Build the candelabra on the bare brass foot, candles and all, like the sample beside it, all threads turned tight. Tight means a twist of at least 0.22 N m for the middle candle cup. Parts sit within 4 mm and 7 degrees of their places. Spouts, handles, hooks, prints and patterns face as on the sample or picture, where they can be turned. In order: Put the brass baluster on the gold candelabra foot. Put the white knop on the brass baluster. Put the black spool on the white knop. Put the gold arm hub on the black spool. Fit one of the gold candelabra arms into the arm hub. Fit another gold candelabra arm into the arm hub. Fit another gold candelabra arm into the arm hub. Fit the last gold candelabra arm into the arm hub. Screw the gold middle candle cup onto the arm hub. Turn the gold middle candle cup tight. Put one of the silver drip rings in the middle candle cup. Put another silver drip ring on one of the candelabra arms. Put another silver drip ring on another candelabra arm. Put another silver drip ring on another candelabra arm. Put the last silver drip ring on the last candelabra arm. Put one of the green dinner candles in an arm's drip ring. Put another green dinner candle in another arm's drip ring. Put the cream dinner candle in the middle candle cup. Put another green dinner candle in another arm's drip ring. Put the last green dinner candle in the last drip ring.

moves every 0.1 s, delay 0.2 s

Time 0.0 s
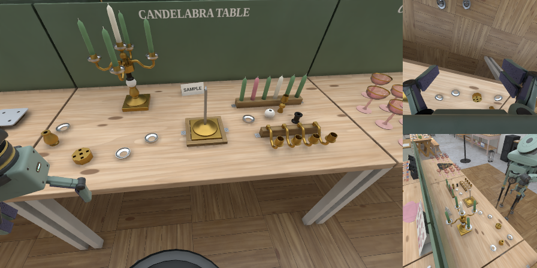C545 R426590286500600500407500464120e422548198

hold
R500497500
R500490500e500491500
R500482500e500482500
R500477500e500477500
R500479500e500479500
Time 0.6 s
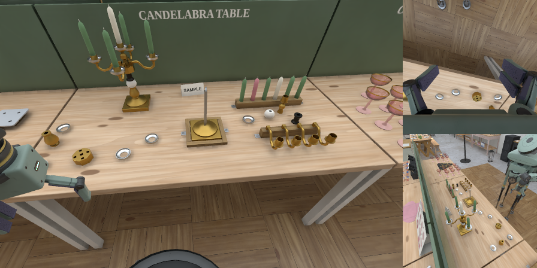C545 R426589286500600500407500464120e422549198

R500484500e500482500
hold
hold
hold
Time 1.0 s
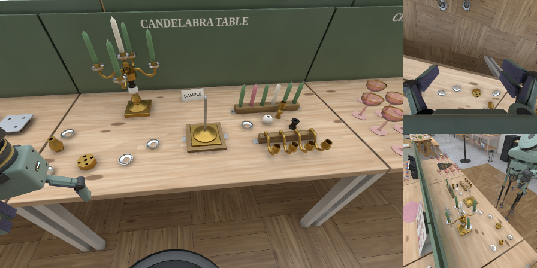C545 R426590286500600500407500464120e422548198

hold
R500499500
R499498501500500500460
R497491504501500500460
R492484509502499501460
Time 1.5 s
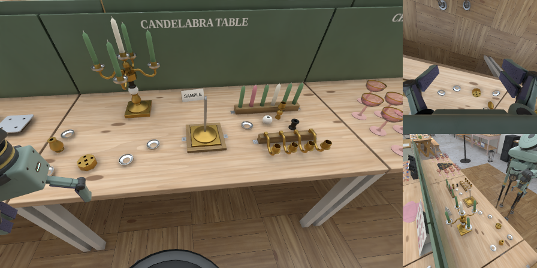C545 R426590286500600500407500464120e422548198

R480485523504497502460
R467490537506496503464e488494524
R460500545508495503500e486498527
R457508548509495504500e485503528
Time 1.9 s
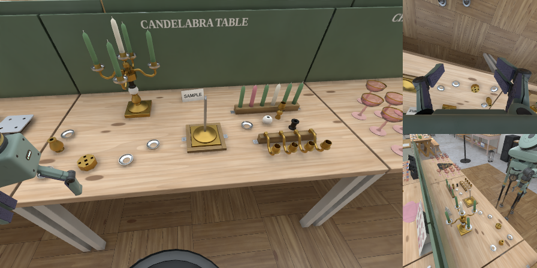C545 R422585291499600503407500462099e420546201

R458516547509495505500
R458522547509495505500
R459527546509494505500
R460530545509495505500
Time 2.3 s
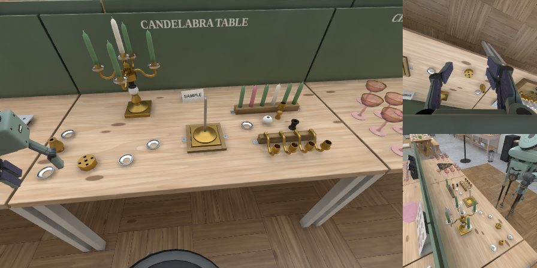C545 R405587309494599514410500456071e414547213

R462532543508495506500
R462533543508495506500
R462533543508495506500
R461534543508495505500
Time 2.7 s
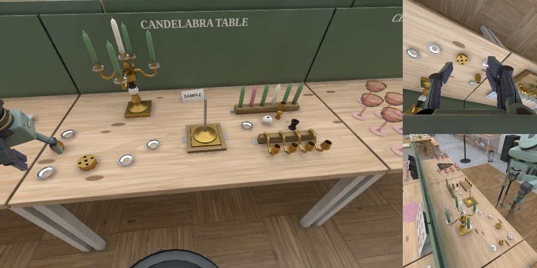C545 R388599328486596524414500449071e408555225

R461533544508495506500
R460532544508495506500
R461531544508495506500
R461532543508495506500
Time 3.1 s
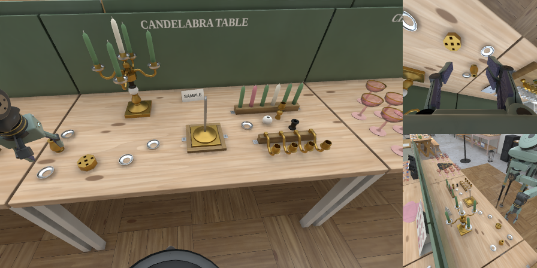C545 R373613346478592532418500443071e404563238

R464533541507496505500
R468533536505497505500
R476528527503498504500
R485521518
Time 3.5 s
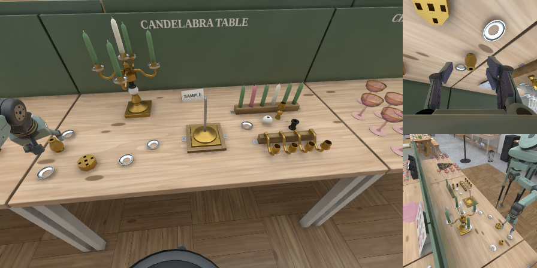C545 R357626364470587539421501438071e403573254

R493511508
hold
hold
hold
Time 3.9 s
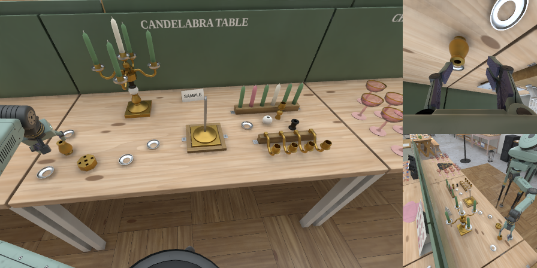C545 R350635372467585540423500437071e405579264

R502493499501500500500
R506486497
R516482493
R525486490500499500500
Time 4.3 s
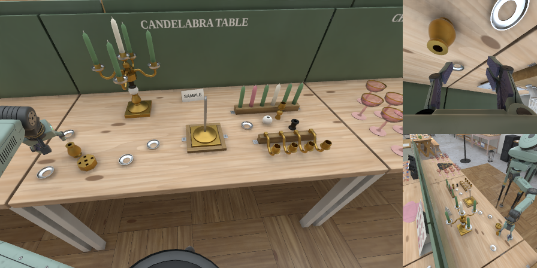C545 R350634372466585541423500437071e405579263

R529499490
R525511493
R517518498
R507516503
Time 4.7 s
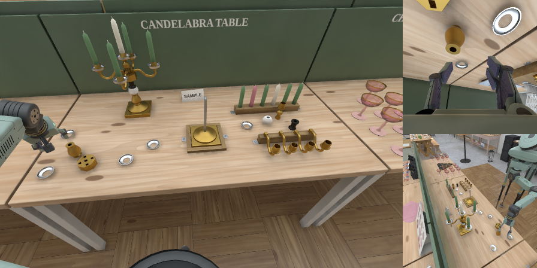C545 R359629369465584541423500436071e403574256

R501509503
R500503501
hold
hold
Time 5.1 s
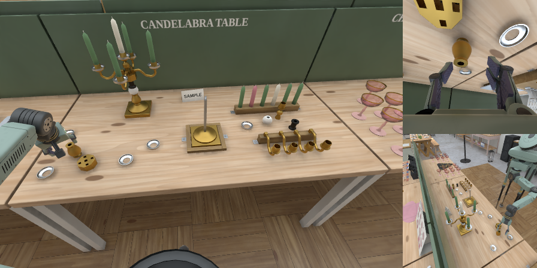C545 R363635369466585541423500436071e403576255

R503492498
R508485496
R517488492
R524499491
R519510495
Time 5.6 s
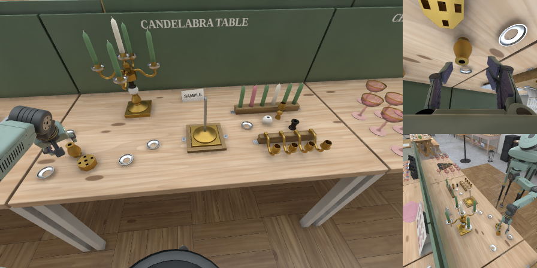C545 R365632368466584541423500436072e403575254

R510514500500501500500
R502511502
hold
hold
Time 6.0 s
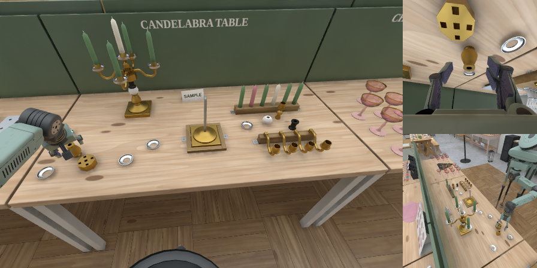C545 R372634366466584541423500436071e403574251

hold
R496509504
R492518509
R490525513499499499500
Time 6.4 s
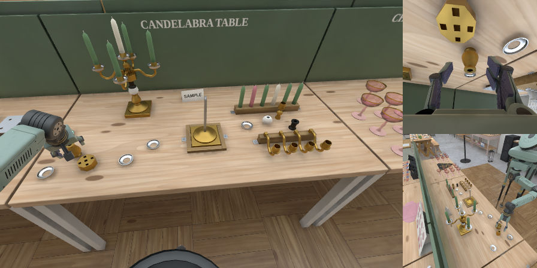C545 R372635366466584542423500437071e403575251

R490524513
R491521512500500500500
R492517509
R495509505
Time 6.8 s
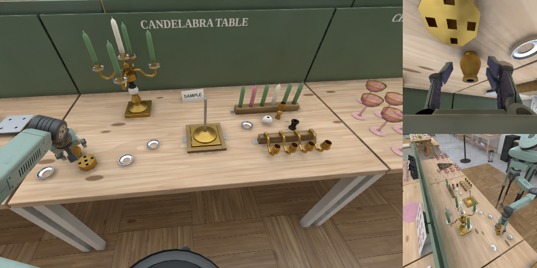C545 R368645371467585540423500436071e403580257

hold
R500499500
hold
R500500500500500500470
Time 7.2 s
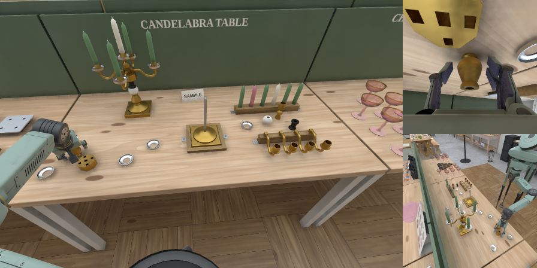C545 R366648373467585541423500436071e404583261

hold
hold
hold
hold
hold
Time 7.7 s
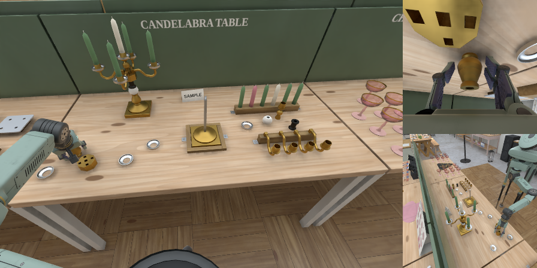C545 R366648373467585541423500436060e404583260

hold
hold
R500499500
R502491500e500499497
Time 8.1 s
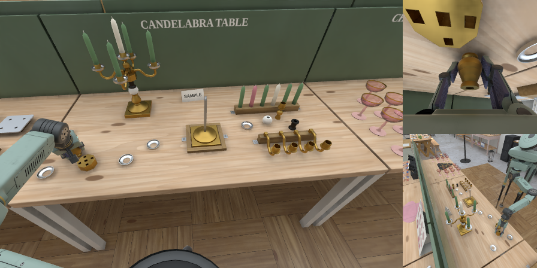C545 R366648373467585541423500436047e404583260

R505480501
R516467504500503500500
R530459505500505500500
R542457508500507500500
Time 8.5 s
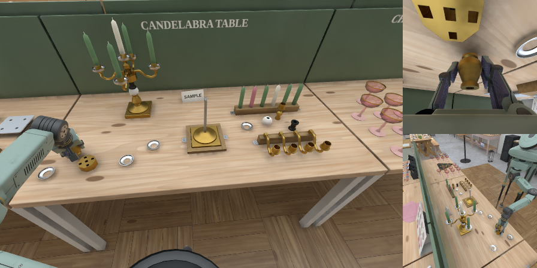C545 R367645373467585541423500436047e404583260

R549462508500508500500
R554465510500509500500
R556467510500510500500
R556468511500510500500
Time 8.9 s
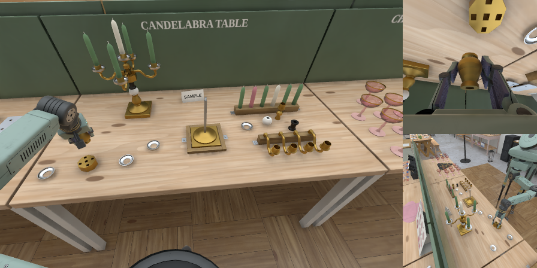C545 R385629376471585544417500445047e404573259

R556469511500510500500e505485511
R555469510500510500500
R554469510500510499500
R555466510500510499500
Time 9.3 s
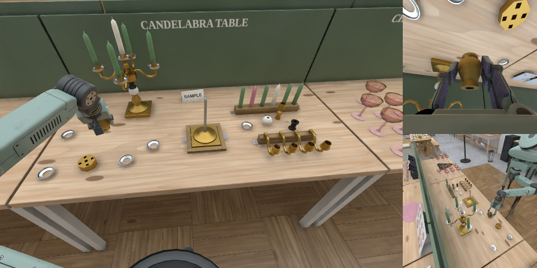C545 R408615381477585548410499457047e405565262

R556467510500510500500
R554468510500509500500
R554469510500509500500
R556469510501510500500
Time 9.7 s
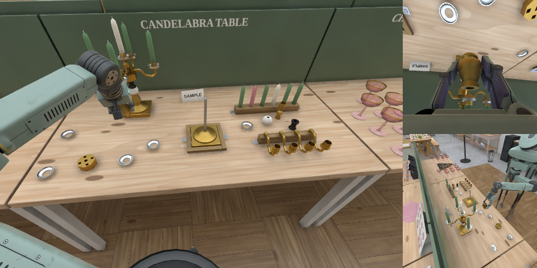C545 R431601385484585550405500470047e409557268

R555471510501510500500
R556472510500509500500
R556475511500509500500
R560476511500510500500e519496532
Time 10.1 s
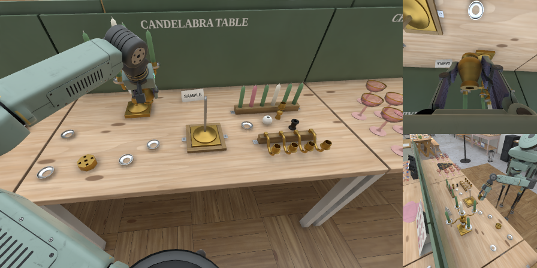C545 R454589389491585552401500483047e414550277

R559480510500510500500e518507535
R560483511501510499500e522505536
R559489511501509500500e525497531
R557497510500509500500
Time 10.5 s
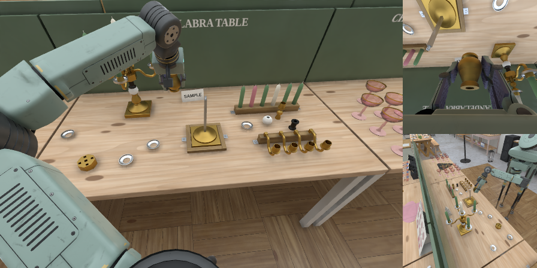C545 R479580393498585553400499497047e423548291

R551506509500508500500
R533513506501506499500
R516515502
R504511500
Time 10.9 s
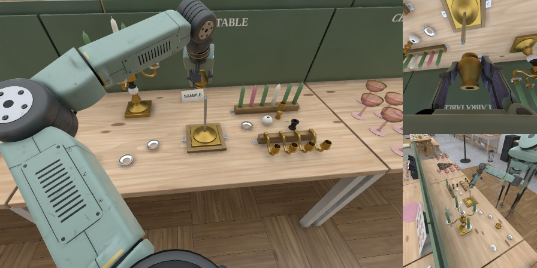C545 R501580397504585553400499509047e433547303

R500503500500500500500
R500499500
hold
R500501499
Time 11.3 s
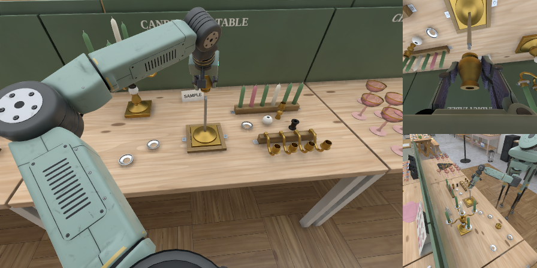C545 R503584398506585553401500511047e434549305

R499507498499500500500
R500514497
R500518498499500500500
R500518499
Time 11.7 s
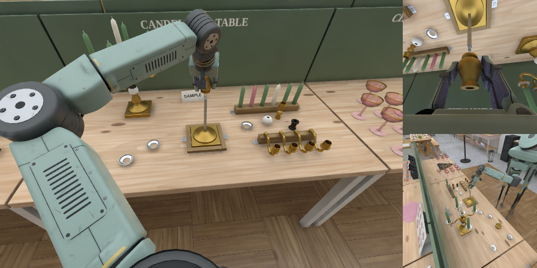C545 R503586397506585552401500511047e434550305

R500516499
R500516499
R500519499
R500525500
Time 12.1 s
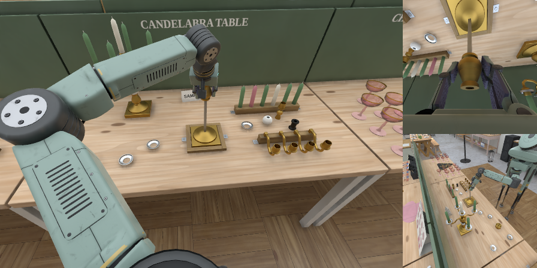C545 R504594397506585552401500511047e433553306

R500533500
R500540499
R500544498
R500542498e496524503
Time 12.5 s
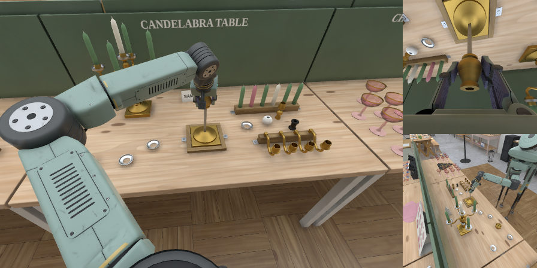C545 R504605397506585552401500511047e432557306

R500541499
R500542499
R500538499
R500533499
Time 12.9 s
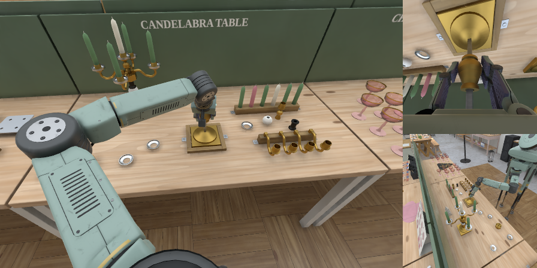C545 R504624397506585552401500511047e431567308

R500523499
R500514499
R500506500
hold
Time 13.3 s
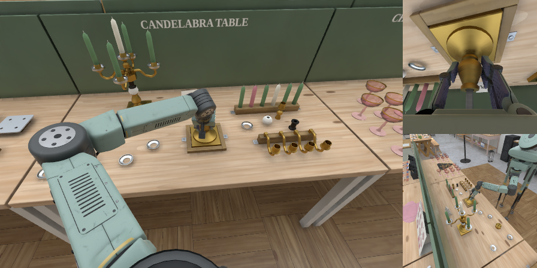C545 R504636397505585552401500511046e430573308

hold
hold
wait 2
R500499500500500500525
hold
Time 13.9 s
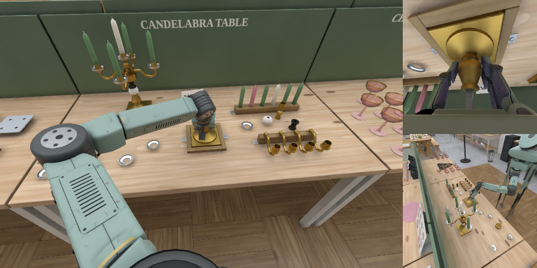C545 R504637397505585552401500511046e430574309

hold
hold
hold
hold
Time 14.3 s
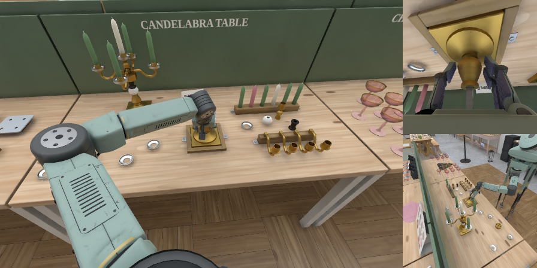C545 R504637397505585552401500511063e430574309

R500497495
R499492488
R498486482
R497483478
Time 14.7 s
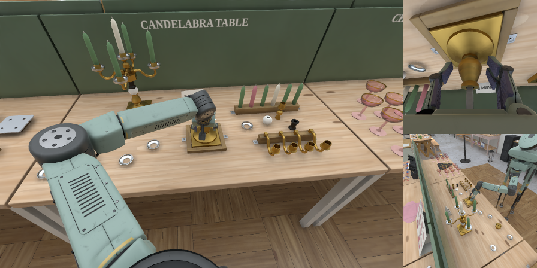C545 R504636396506585552401500511072e430574308

R505480475
R518478473
R537481478
R554487488e530492528
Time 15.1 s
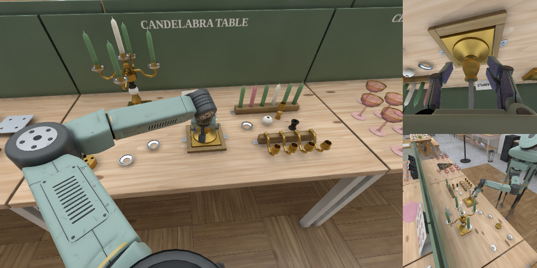C545 R504629386505585552401500511072e427569304

R563494502e543498538
R564498512e550501539
R563501520
R560503526
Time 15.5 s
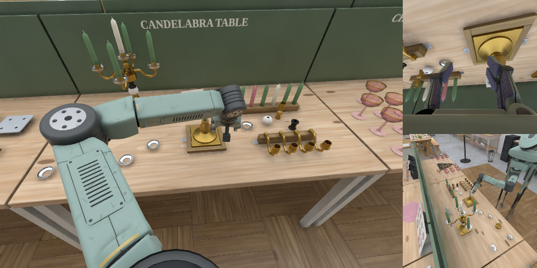C545 R527624383505585552401500511072e438566314

R558505531
R558507535501501499500
R557508537
R556509537
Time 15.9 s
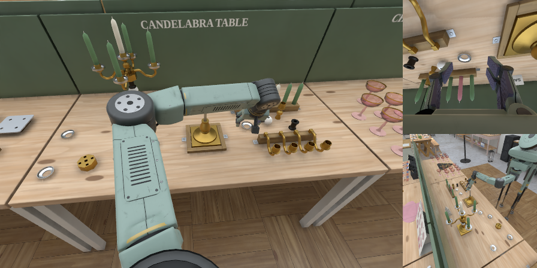C545 R552626394505586551401500511072e462567327

R553513536
R548518536
R537520532
R521519524
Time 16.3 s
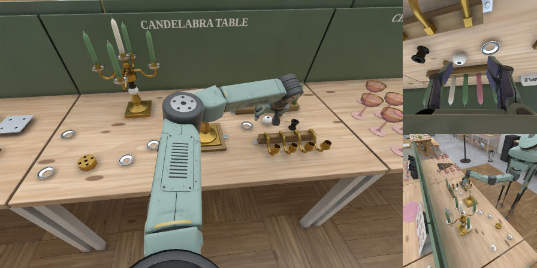C545 R574630409506586551401500511072e488571333

R508513515
hold
R499502503
R499500501501500500500
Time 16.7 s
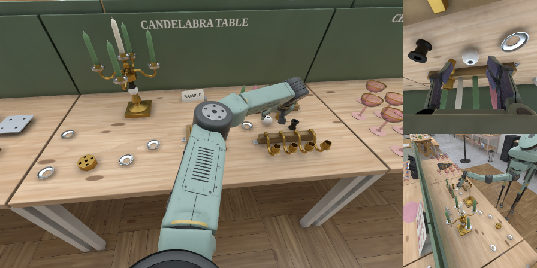C545 R583637417506585552401500511072e506577333

hold
R499504502
R499511506
R499518509501500500500
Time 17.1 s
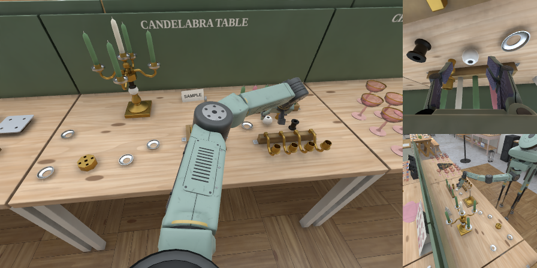C545 R583637417506585552401500511072e506578333

R500522511
R501520512
R501517511
R501511508
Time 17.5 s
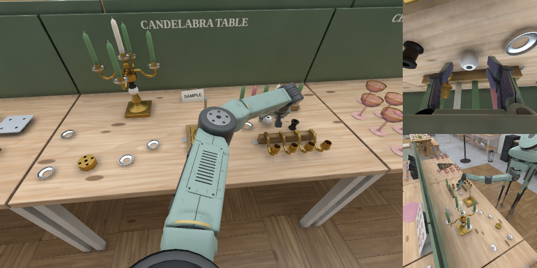C545 R583644421506585553401500511072e508581333

hold
hold
hold
hold
